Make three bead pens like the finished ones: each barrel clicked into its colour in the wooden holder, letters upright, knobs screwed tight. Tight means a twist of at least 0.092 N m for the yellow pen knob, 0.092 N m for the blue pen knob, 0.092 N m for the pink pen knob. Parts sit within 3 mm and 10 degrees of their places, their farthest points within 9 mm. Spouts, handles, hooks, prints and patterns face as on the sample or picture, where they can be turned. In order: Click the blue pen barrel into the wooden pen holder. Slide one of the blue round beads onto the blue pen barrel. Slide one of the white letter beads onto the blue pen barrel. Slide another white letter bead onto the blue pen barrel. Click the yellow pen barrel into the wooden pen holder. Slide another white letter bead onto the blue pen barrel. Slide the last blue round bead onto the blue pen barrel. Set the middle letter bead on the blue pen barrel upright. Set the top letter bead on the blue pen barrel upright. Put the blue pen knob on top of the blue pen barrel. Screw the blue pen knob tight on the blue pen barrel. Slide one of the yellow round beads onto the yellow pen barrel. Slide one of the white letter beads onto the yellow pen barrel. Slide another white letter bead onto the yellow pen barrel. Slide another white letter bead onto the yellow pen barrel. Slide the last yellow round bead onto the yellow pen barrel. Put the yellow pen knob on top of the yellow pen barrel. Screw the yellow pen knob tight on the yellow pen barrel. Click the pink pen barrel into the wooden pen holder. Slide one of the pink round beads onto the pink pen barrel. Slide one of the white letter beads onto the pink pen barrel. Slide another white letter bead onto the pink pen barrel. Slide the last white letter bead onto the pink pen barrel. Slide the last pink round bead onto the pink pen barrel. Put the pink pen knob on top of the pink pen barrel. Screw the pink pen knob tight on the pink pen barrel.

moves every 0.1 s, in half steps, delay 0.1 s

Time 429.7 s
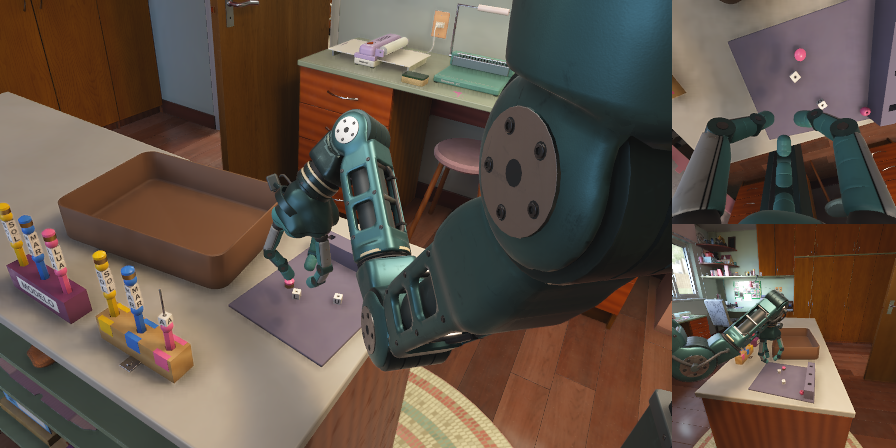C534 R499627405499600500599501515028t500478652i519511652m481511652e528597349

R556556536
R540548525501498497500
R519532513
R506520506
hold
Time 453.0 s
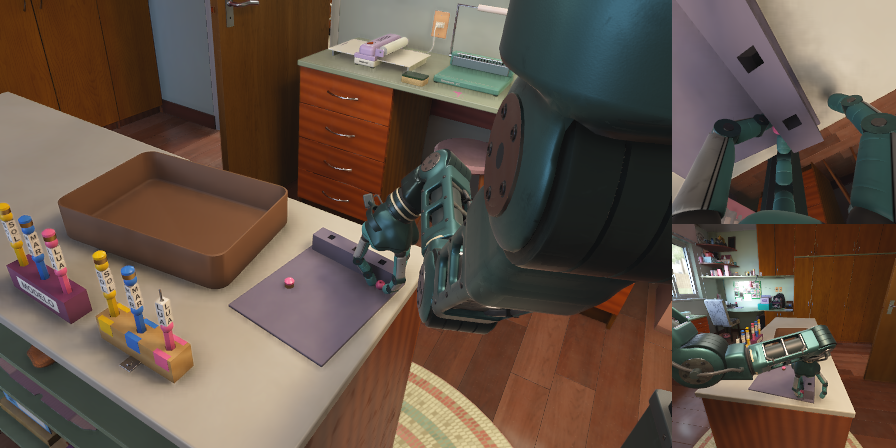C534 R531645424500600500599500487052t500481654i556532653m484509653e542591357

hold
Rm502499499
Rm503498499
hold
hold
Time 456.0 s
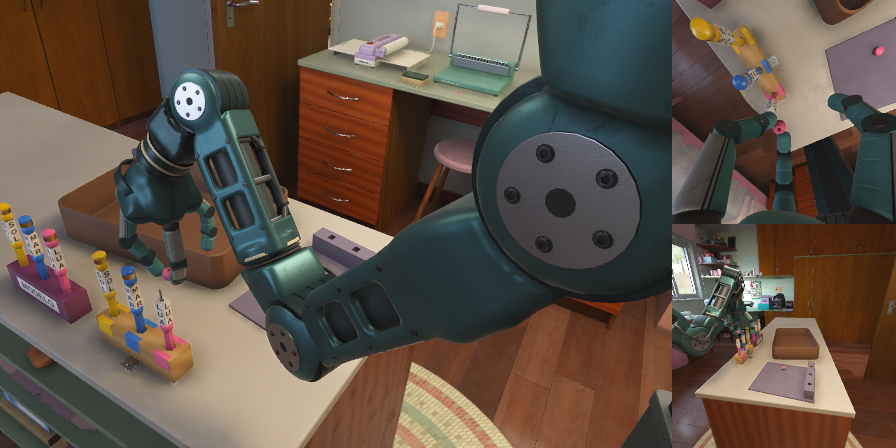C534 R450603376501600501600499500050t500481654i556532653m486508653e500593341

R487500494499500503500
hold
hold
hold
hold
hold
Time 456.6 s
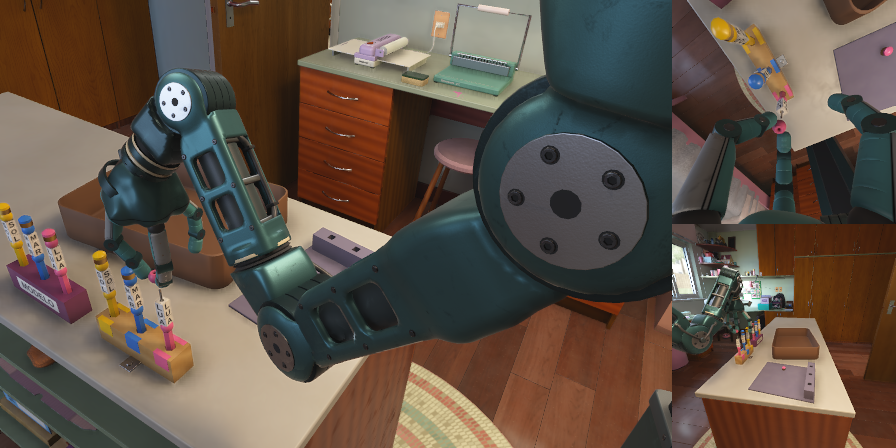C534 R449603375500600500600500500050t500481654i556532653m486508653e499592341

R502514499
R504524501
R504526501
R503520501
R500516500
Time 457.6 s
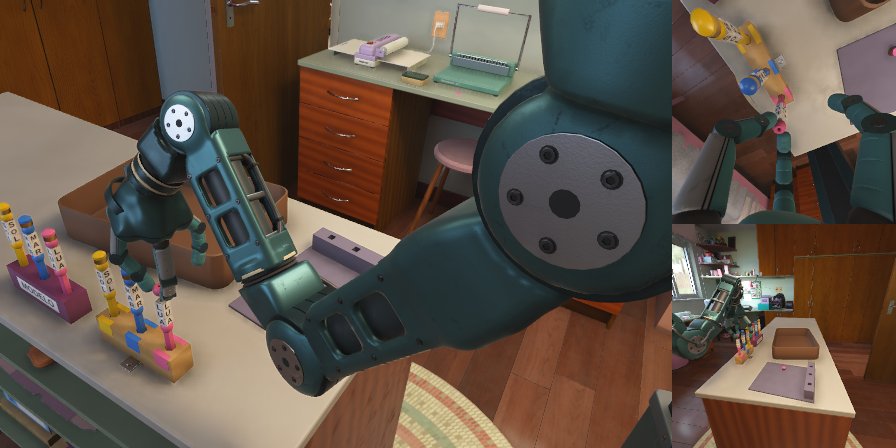C534 R449609375500600500600500500050t500481654i556532653m486508653e502595339

R500512500
R501520497
R501520497
R500514500
hold
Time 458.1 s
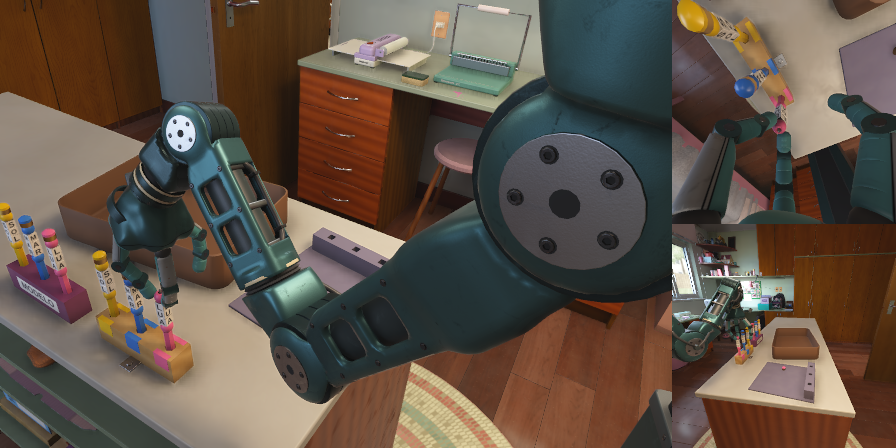C534 R449612375500600500600500500050t500481654i556532653m486508653e503596338

R500506500
hold
hold
Rt500498500i497498501m499501500
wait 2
Rt500498500i497498501m499501500
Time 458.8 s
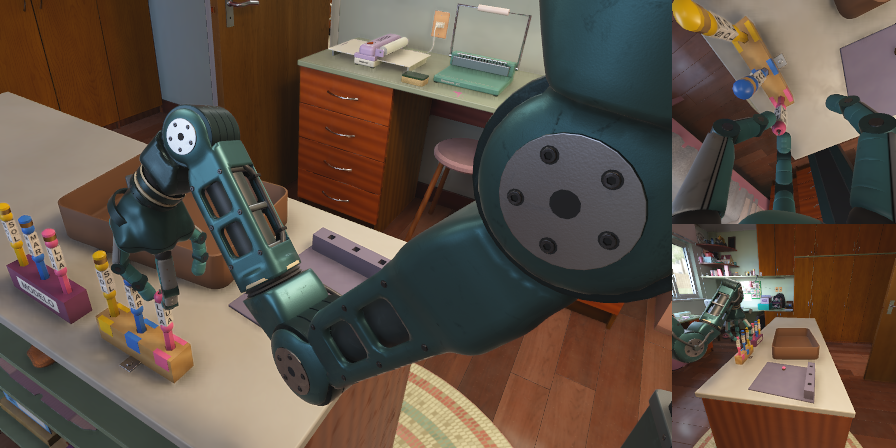C534 R449613375500600500600500500050t500479654i554531653m485509653e503596337

Ri497498501
Rm499501500
Rt500499499i497498500
Ri497498500m499501500
Rt500499499i497498500
Ri497498500m499501500
Ri497498500
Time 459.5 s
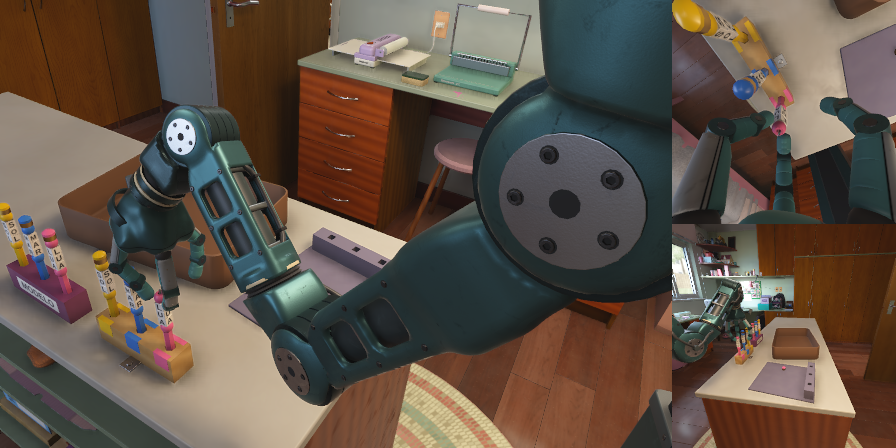C534 R449612375500600500600500500048t500477653i547527654m483510653e503596337

Ri497498500m499501500
R500500500i494496500m497502500
R503488503i494497500
R510478511i494497500
R525482532500502500500i495497500
R541496554500504500500i495497500
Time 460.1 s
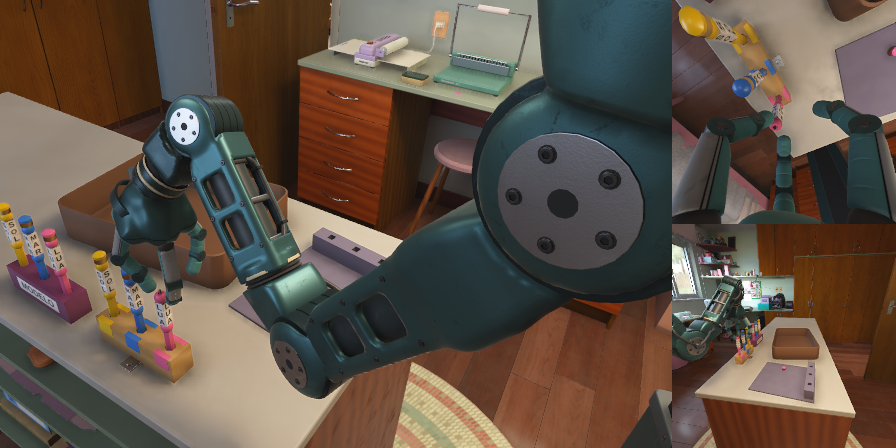C534 R452609378500600500600500500045t500477653i539523654m480512653e503595340

R556514568500506500500i495497500
R560524575500506500500i495497500
R563534576500506500500i496497500
R561538577502506499500i496497500
R560542575502506499500i496497500
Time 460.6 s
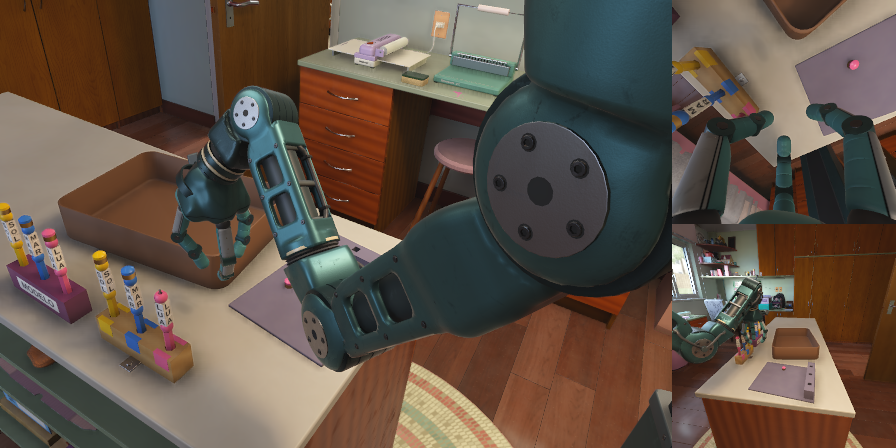C534 R467615397500600500600500494040t500477653i533519654m480512653e512594347

R557544572500506500500i496497500
R557550572500506500500i495497500
R557554570502506499500i495497500
R553560565502506499500i495497499
R547562558502506499500i495497499
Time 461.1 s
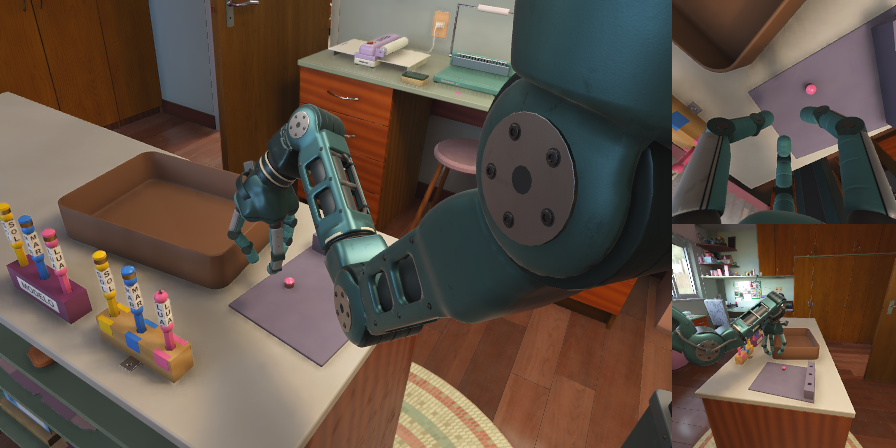C534 R482628415500600500599500489034t500477653i526515654m480512653e519592354

R535558543i495497499
R524550528i496497499
R511534513i496498499
R504520505
hold
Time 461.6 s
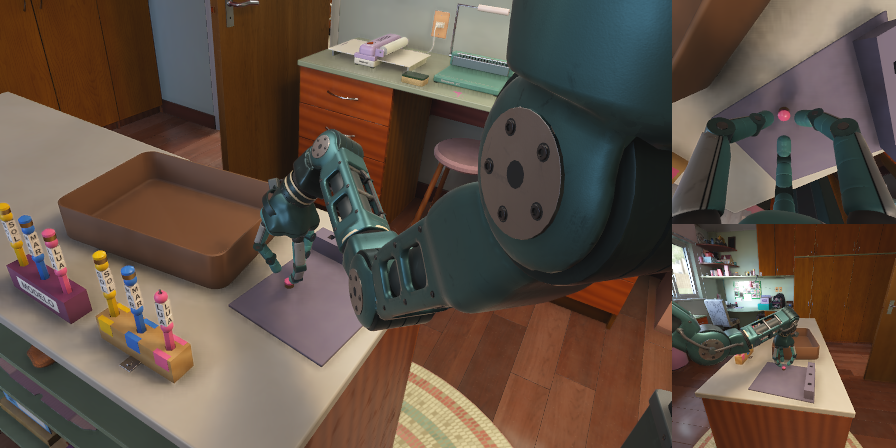C534 R488639422500600500599500487030t500477653i520511653m480512653e522591356

hold
hold
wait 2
R500514500t500501499i498499499m503499499
R500526500500502500500t500505498i494497497m507496497
R500528500t500501500i499499500m502499499
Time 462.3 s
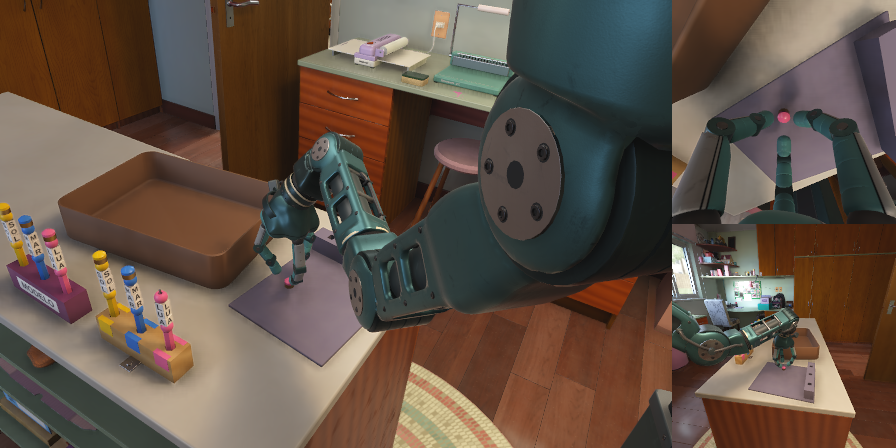C534 R488640422500600501599500487029t500477652i519511652m480512653e522591356

R500524500500500500500t500503500i497498499m504498499
R500518500t500503499i496498498m504498498
R500512500t500500501i501501501m499501501
hold
Rt500498501
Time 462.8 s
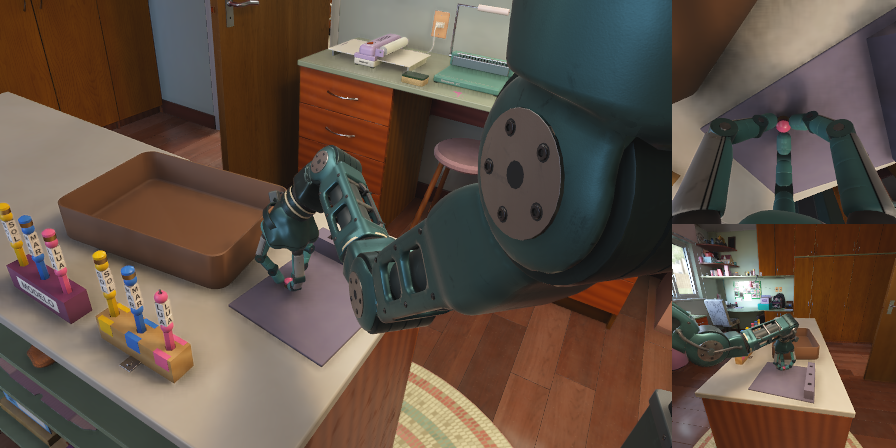C534 R488645422500600500599500487018t500482651i514508650m486508650e522591356

hold
hold
Rt500505500i496498500m503498500
hold
Rt500505500i496498500m504498500
Rt500505500i496498500m504498500
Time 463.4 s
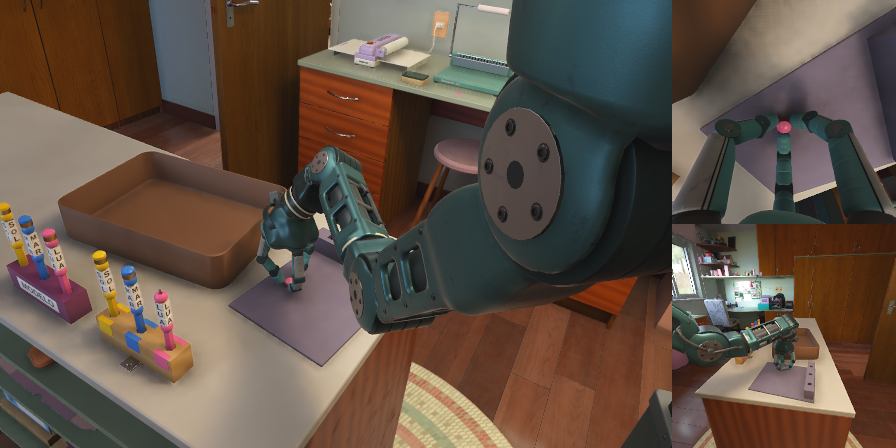C534 R488645422500600500599500487016t500484653i514508653m486508652e522591356

Rt500501500i499500500m500500501
Rt500503498i495497497m504498498
Rt500506496i491495495m508495495
Rt500509495i489494493m511494493
Ri490494494m510494494
hold
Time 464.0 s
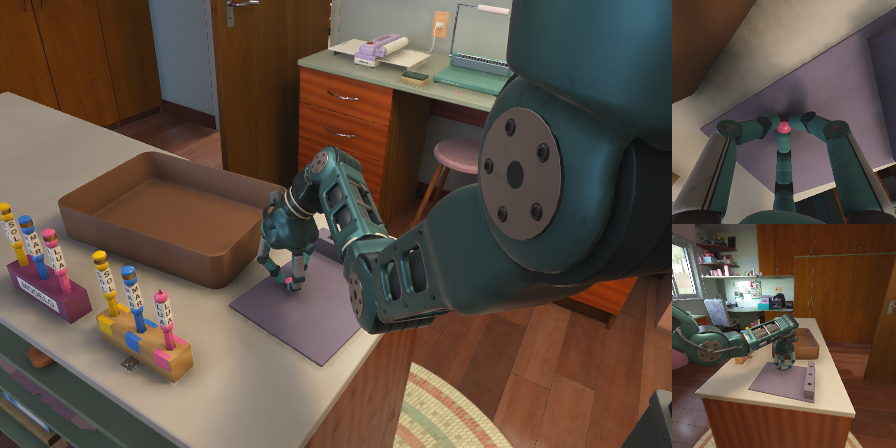C534 R488645422500600500599500487013t500485652i513507652m487508652e522591356

hold
R500500500
R498492501e498488501
R498478501e498474501
R500464500e500462500
R502454499e500458500
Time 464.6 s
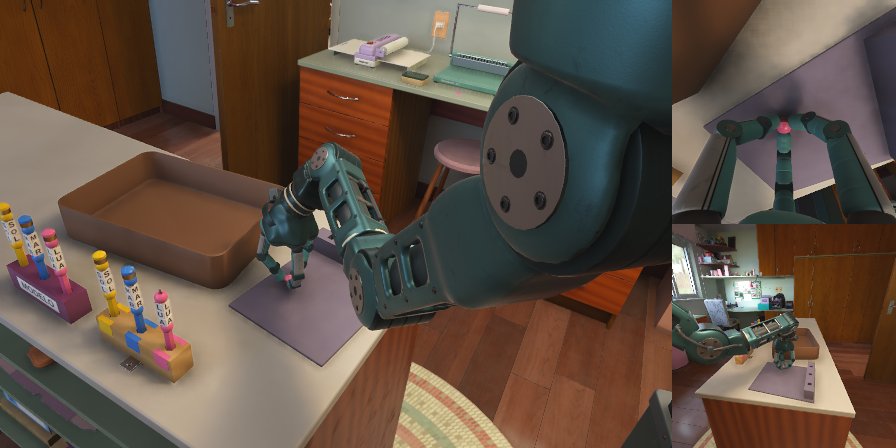C534 R488643422500600500599500487013t500485652i513507652m487508652e522589356

R500448500e501456502
R500454500e499456503
R500460500e500456500
R500462500e500456500
R500460500e501456502
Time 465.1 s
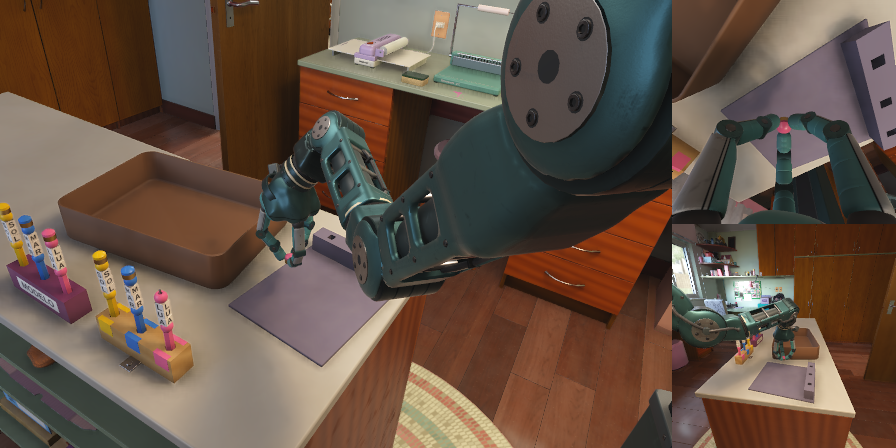C534 R488630422500600500599500487013t500485652i513507652m487508652e522578356

R500458500e499456503
R500460500e499456503
R500458500e499456503
R500460500e500456500
R498458501e500456500
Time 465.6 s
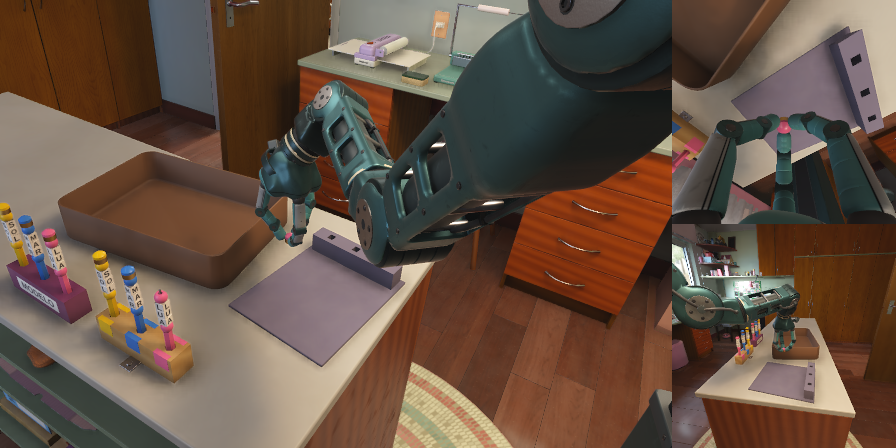C534 R488617422500600500599500487013t500485652i513507652m487508652e522564356

R500460500e498456501
R500458500e501456502
R500464500e500456500
R500474500e500458500
R500486500e500472500
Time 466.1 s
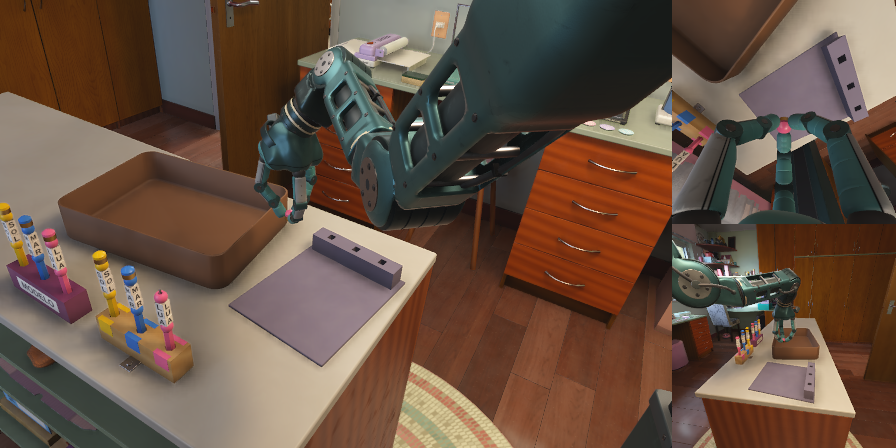C534 R488607422500600500599500487013t500485652i513507652m487508652e522555356

hold
hold
hold
hold
R490498489500492500500
